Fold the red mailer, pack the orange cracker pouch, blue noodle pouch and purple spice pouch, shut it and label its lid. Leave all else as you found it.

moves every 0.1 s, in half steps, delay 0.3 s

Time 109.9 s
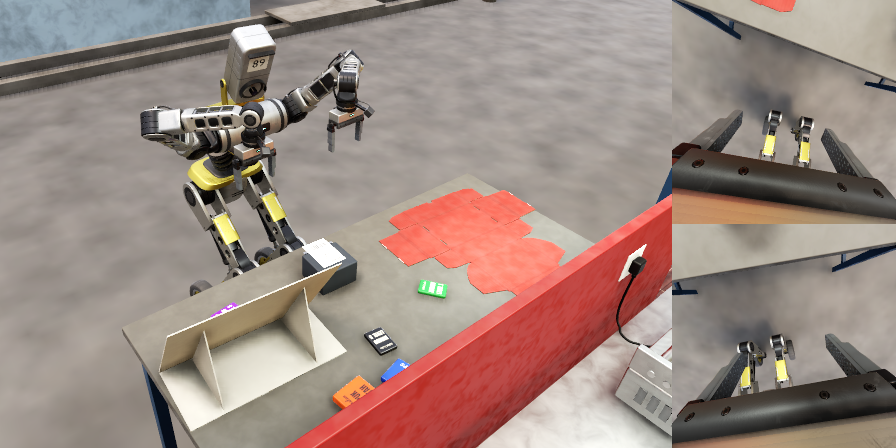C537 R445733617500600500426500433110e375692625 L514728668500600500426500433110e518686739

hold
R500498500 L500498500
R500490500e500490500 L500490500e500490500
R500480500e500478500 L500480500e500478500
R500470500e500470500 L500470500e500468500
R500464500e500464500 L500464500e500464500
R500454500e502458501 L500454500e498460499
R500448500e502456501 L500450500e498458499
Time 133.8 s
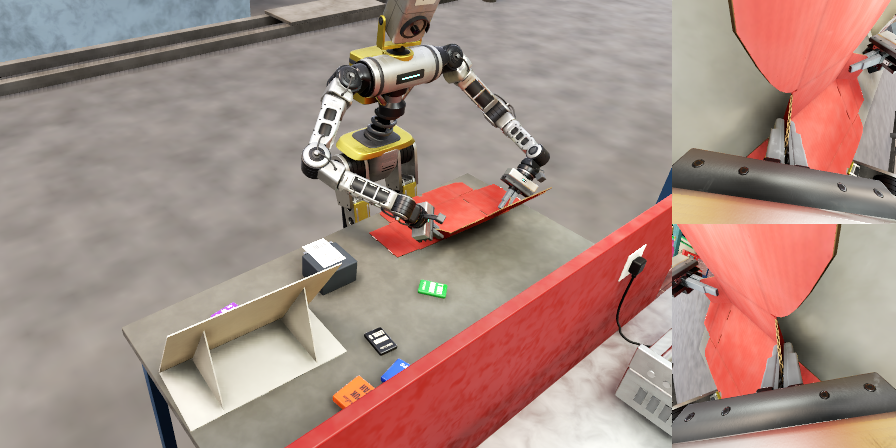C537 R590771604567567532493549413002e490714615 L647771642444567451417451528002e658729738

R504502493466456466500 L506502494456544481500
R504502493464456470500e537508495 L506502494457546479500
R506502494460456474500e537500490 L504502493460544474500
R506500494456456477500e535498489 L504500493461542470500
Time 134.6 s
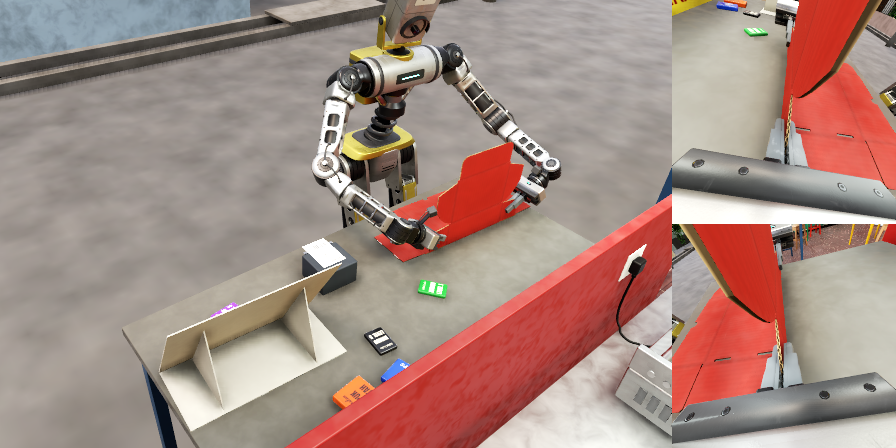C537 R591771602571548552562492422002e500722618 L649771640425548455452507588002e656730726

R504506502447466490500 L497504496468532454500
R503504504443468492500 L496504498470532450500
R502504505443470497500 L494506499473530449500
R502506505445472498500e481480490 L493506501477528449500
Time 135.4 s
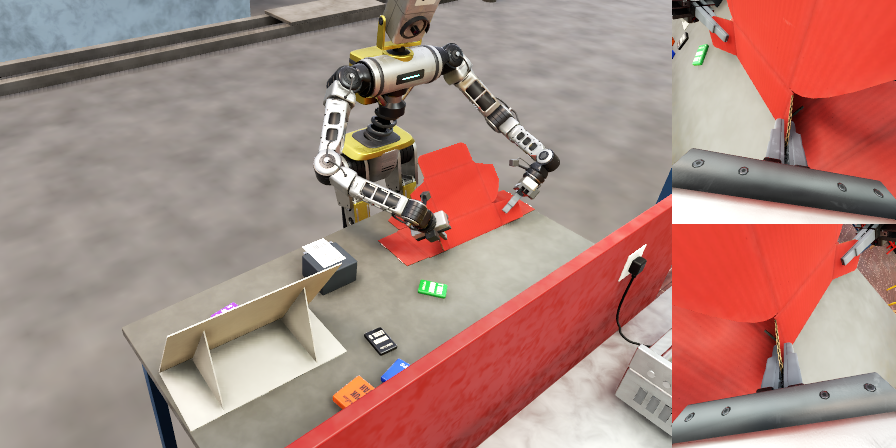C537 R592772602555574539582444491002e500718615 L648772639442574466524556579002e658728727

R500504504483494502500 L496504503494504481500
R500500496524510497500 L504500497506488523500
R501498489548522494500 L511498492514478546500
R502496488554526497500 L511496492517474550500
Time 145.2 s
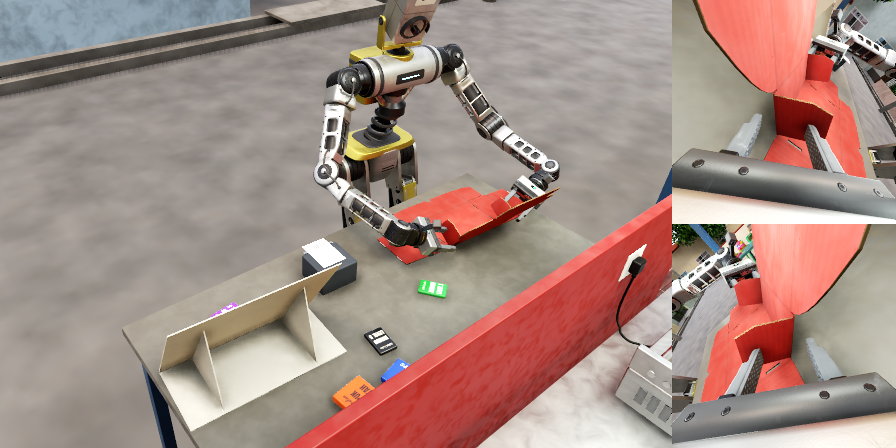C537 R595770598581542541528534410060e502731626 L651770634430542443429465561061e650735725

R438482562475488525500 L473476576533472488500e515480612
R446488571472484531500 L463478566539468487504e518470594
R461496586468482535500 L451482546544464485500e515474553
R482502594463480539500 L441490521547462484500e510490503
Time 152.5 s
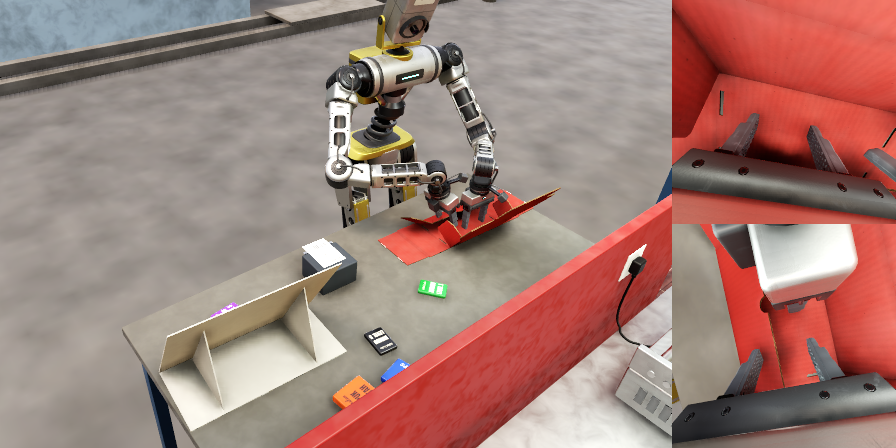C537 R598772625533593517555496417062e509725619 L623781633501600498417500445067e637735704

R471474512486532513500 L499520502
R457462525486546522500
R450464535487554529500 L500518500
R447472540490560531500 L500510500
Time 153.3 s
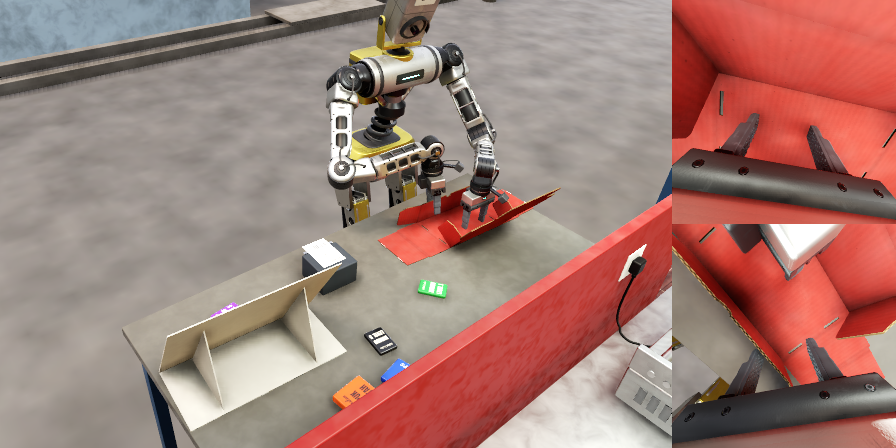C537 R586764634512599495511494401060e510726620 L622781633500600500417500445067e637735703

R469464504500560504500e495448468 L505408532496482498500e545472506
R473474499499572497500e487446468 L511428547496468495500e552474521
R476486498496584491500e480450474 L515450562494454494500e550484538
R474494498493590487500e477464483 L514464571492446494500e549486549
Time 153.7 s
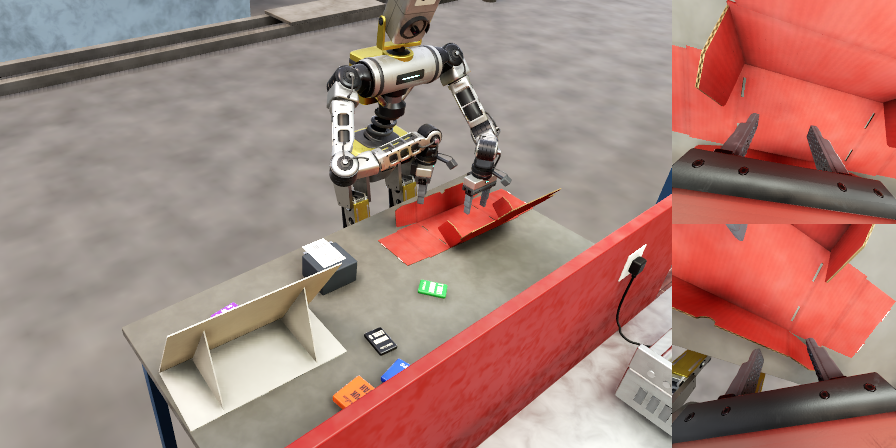C537 R577757637500600492468493406060e512719615 L623765637501600498420500439067e640733704

R474496498491592486500e479482493 L518470573492442494496e554476551
R472496497490594485500e481490497 L518478577492442494500e555472554
R470498497490594485500e480494499 L518488582491442491500e548474559
R466502496491594486500e479488498 L517498588491440491500e539480568
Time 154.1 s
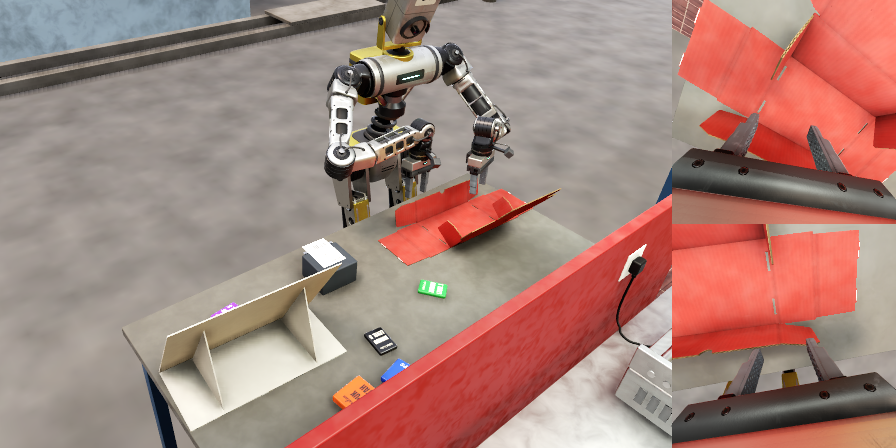C537 R571754637501599488418494443060e508709609 L626754650507600494445499416065e651729711

R463504496491594486500e478496502 L516508594490438493496e533482574
R462504495491594486500e476512507 L516514597490438493500e533474579
R461504497491586486500e475520514 L515516592490442493500e532466571
R474502498493554492500e484512509 L507510558496462495500e520476543
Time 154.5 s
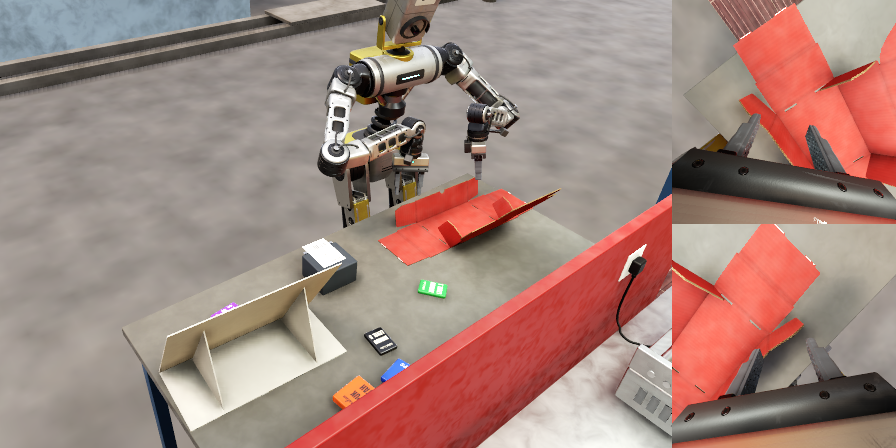C537 R564754636500598480400502510060e503707609 L629752668517598492486494401059e661724724

R492502498497520496500 L503504520
R501502498
hold
R500504500499500502496 L500504500500500500497
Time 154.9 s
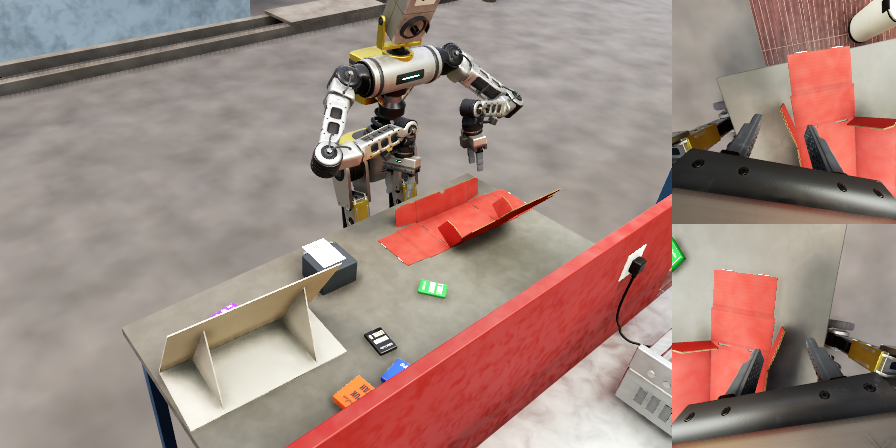C537 R558754635497597475418512556060e499710611 L632754684524597493520488403059e667718738

R502526492499498502500 L501526494
R506550485500498500493 L501550489500498500490
R506556485 L502558488
R504550488500498500489 L505552491500500500488
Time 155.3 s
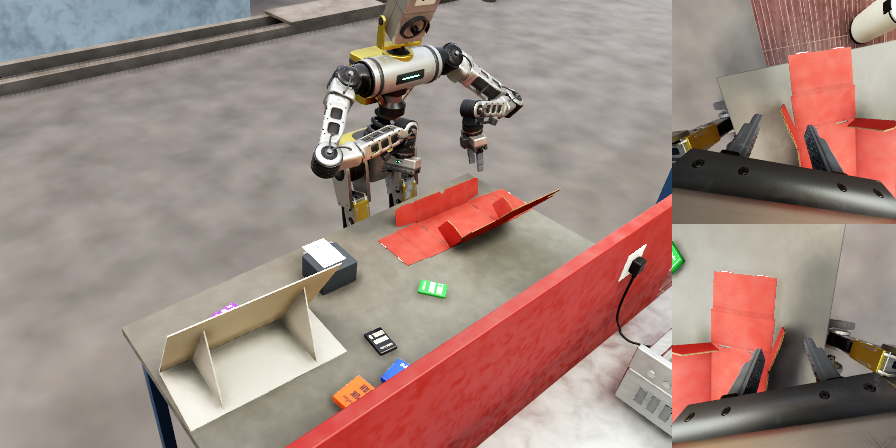C537 R558755635497597475418511556056e499710611 L632755684524597493520488403056e667718738

R505540491 L506540492
R504530493500500500486 L506530494500500500486
R504516493 L506514492
R506504489501500498494 L507502490499500502494
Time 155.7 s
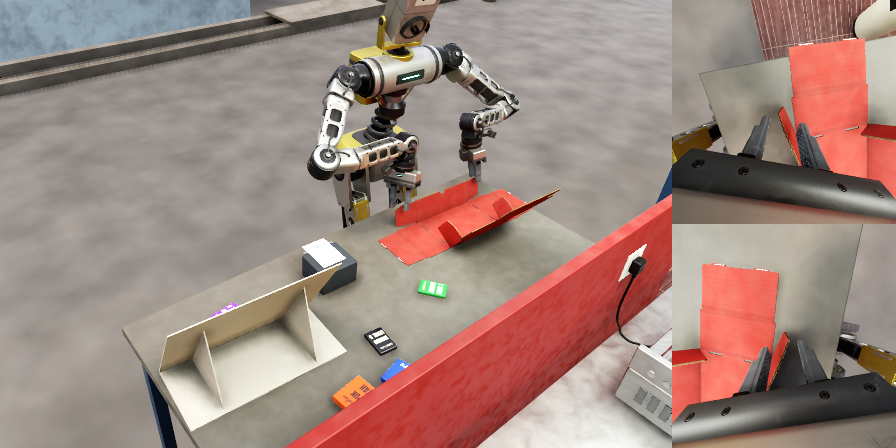C537 R559766632497597475417511555038e497713613 L633767681524597494521489403037e665721740

R509496482 L513496484
R513494475500500500482 L518496478500500500482
R516496474 L518496475
R512502473 L520500479
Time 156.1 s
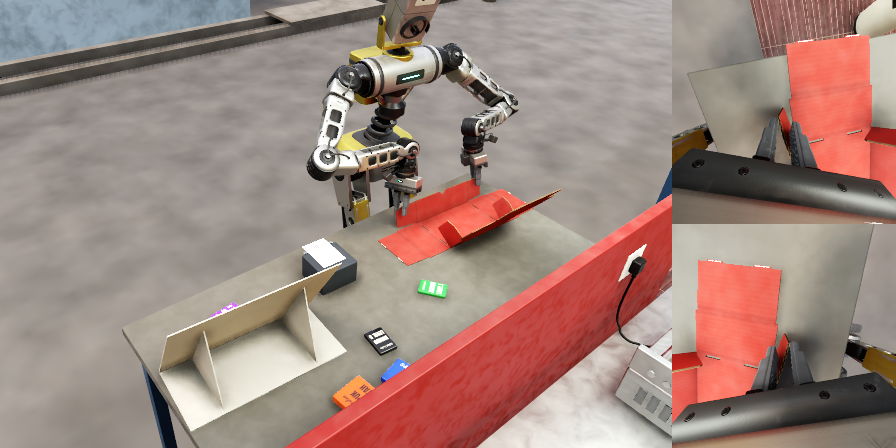C537 R560769630497597476417511555018e496714614 L634769680523597494521489403018e665722740

R517500473e514490491 L518500475
R517500477 L514500478
R511500488 L508500486
hold
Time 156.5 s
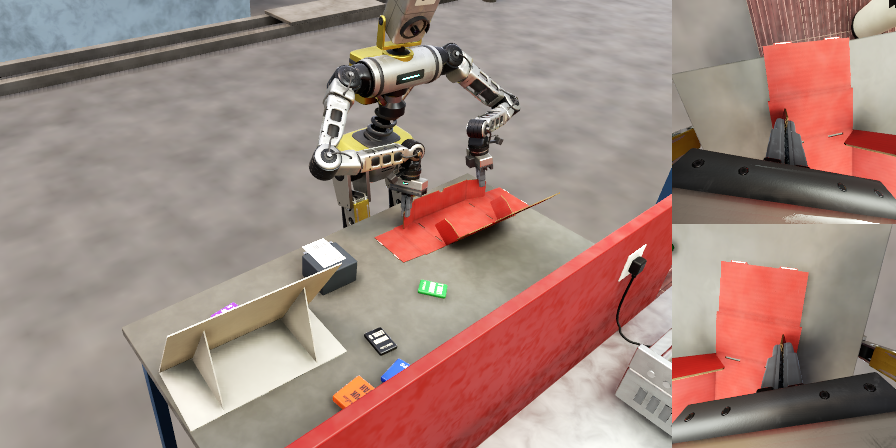C537 R564768625498597476418512556002e498713613 L637768674523597493521489403002e665721738

hold
hold
R514500494499472506500 L500500482504530497500e507488483
R530500486500442509500 L501500464509560496500e511480472
R536500487501430512500 L497500458509572496500e509482471
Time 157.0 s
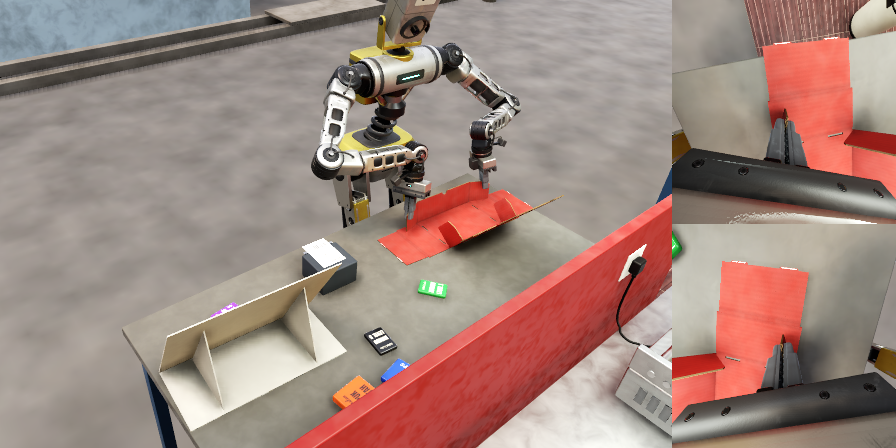C537 R566768622498597476417512555002e499711612 L639768671523597493521488403002e665721736

R538502493500428509500 L493502458508572498500e506484472
R539502498501428507500 L488502459508574498500
R540504501501426507500 L484502462508574498500
R539504507501426507500 L479504466505572498500
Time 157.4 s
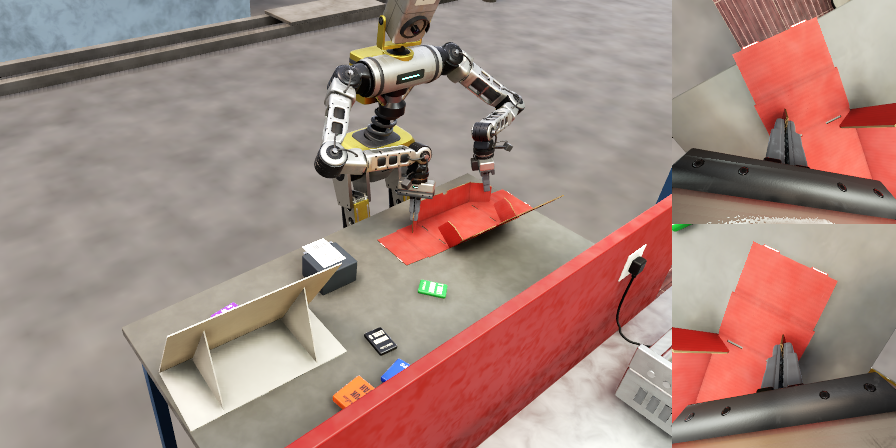C537 R571768620501597476403507525002e502709610 L639768666522597490486493401002e667718732

R536504513500426504500 L473504470504572497500
R534504518500426504500e520486492 L468502474504574497500
R532504521500426504500e520484492 L467504478504574497500
R528504524499428502500e519486494 L466504482503572499500
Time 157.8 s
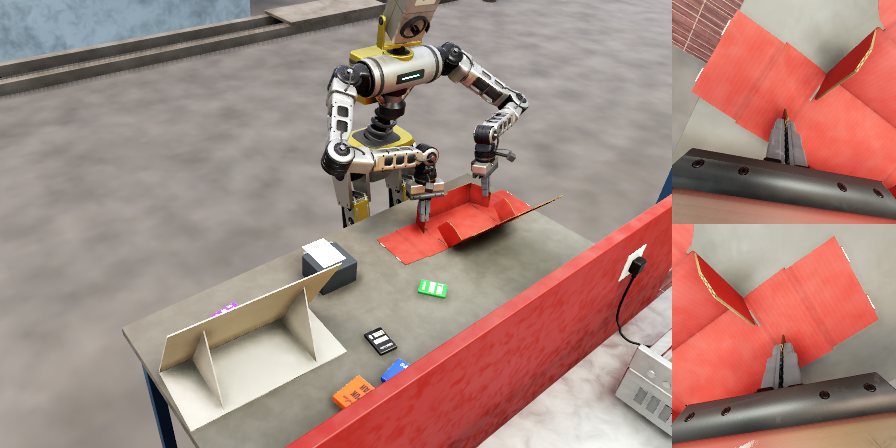C537 R579768620508598480404502472002e507706608 L637768658516598485437498423002e668715727

R523502528499428502500 L464502487501570498500
R518502530499430502500 L465502493501568498500
R515502531499432502500 L465502497501566498500e503484486
R511502531499436502500 L468502501501564498500
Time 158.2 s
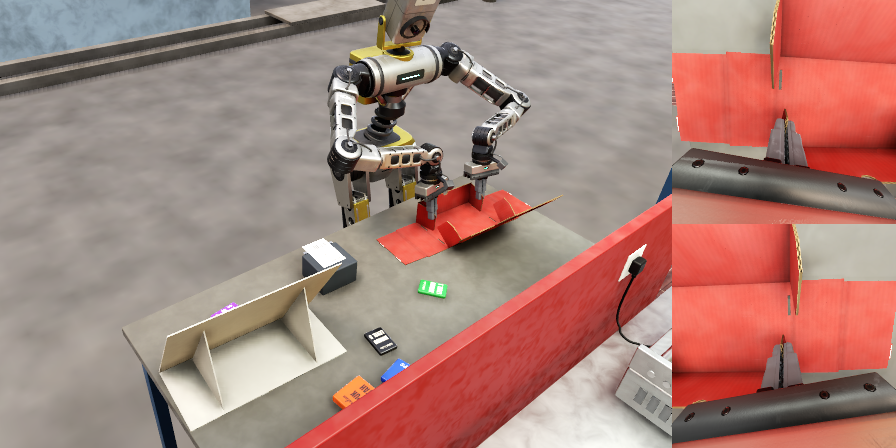C537 R586768624514598486433499426002e512703607 L630768653507598481405501467002e668713722

R507502524500450500500 L474502502501552498500
R499502497501502498500 L502502501500498500500
R490500472502556496521 L529500497497442501521
R483500464501576494500 L540500501495422502500
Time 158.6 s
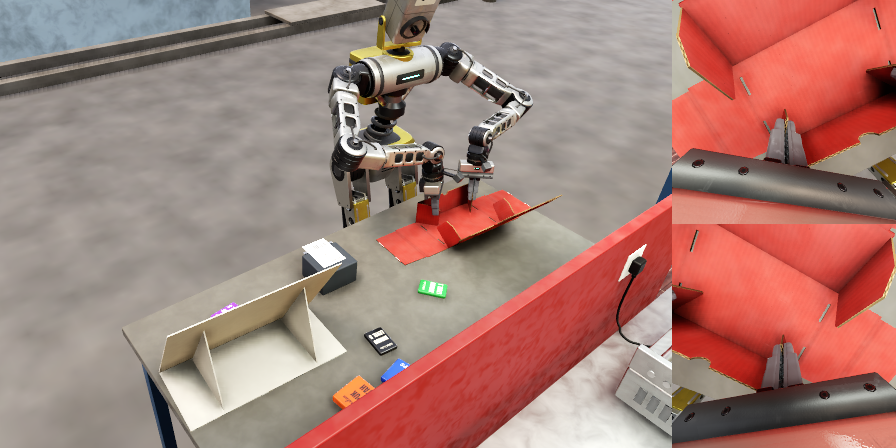C537 R590768631518598493477497403002e515701606 L622768652499598480401502516002e668710719

R480498469498574492540e478508502 L537498506493426501540
R479496475496568491500 L533496511491434500534
R478490482494560490523 L527492512489440499532
R480476487495546493500 L519476515491454500500
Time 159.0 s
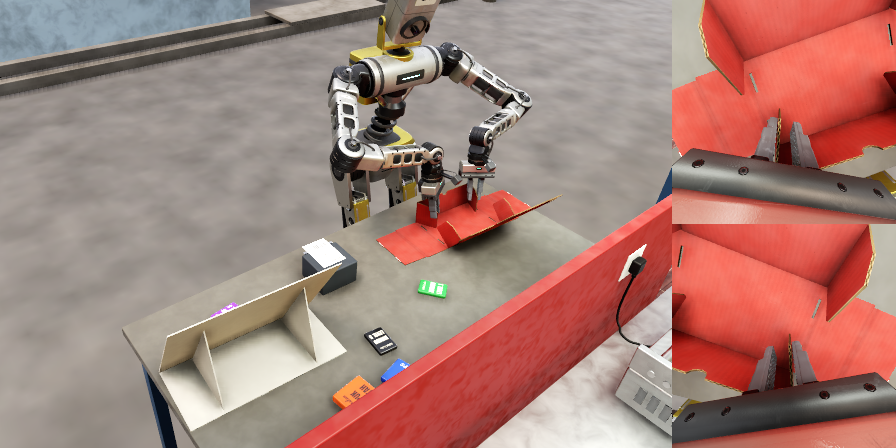C537 R588768627517598489453498412023e512703607 L626768652504598479400502491023e668712721

R484458492497530496500 L512458511496468500500
R491438500502510501500 L504438509502490501500e511472492
R491430504504488505500 L499430511506514501500
R480452508505450512500 L500452521512550499500
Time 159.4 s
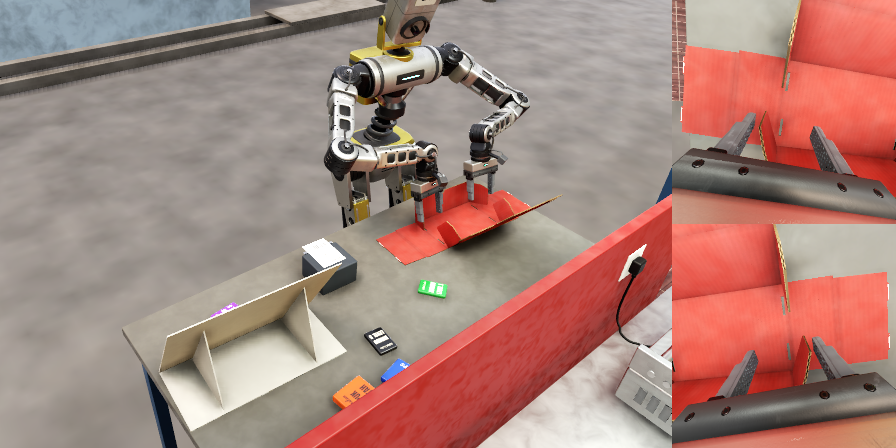C537 R583766623516596478420500441076e508704607 L632766655514596476414500449076e668713725

R467482512504418518503 L505482534517582498503
R458498511504402518500 L507498542518598496500
R456502511504398518500e458468498 L510502546518602496500
R454502510504398518500 L510502546518602496500
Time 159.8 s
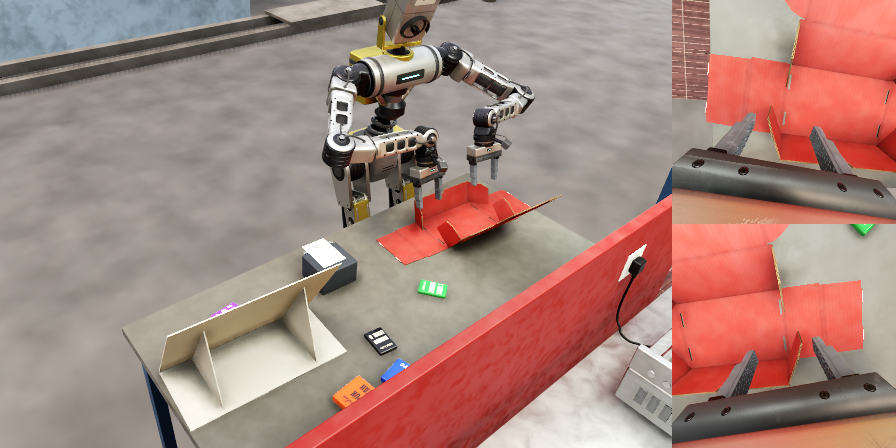C537 R580753623515597481427498432076e506697605 L633753658511597479409502459076e671707726

R454502510503398520500 L510502546519602494500
R452502509503396520500 L511502547519604494500
R456508506504404518500 L511508542518596496500
R475540505503440511500 L505540525513560498500
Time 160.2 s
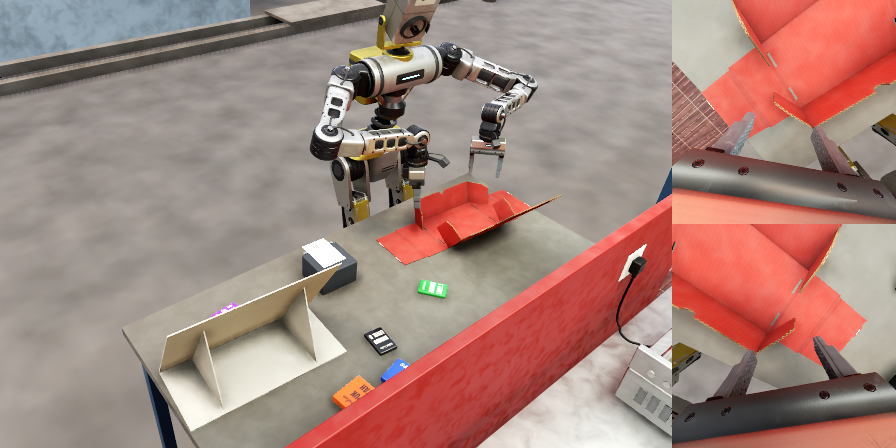C537 R571753626511599494493495400079e497691605 L634753668501599488405505532079e675700734

R495572504502478505500 L497572505
R513574509 L487574491e491528484
R526556516 L477556483500500500500
R540530523 L464530474
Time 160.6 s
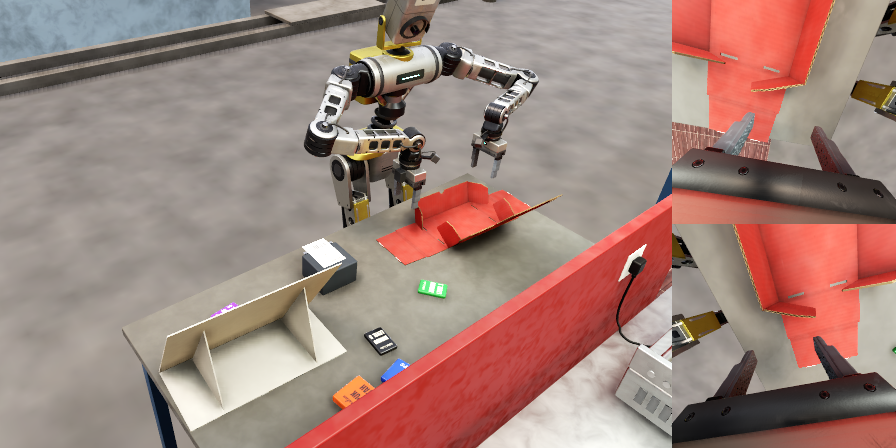C537 R563755627501600500552499414079e494690606 L636755676500600499441501581079e676698736

R550512529498500499494e562512494 L453510466500500500494
R555504529 L451502460
R557500526500500500469 L455502458498500499473
R556500523 L457500457
